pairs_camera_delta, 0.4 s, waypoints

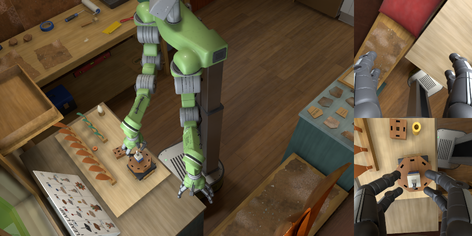R -214 158 1576, -5 50 86, 81 -49 33, 43, tips 18 -29 147, 18 29 146, -18 29 147, -18 -28 147. L 87 355 1420, 7 75 66, -97 -10 22, 126, tips 18 74 147, 18 -74 147, -18 -74 147, -18 74 147. Base. Camera 1540, -6 -60 -80

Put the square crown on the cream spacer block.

R: position x=-22 y=-25 z=-10 rotation rx=-1.6 ry=+10.3 rz=+14.9 grip=+29 thumb thumb_x=+0 thumb_y=-15 thumb_z=+0 index index_x=+0 index_y=+15 index_z=+0 middle middle_x=+0 middle_y=+15 middle_z=+0 ring ring_x=+0 ring_y=-15 ring_z=+0 | L: position x=+0 y=+0 z=+0
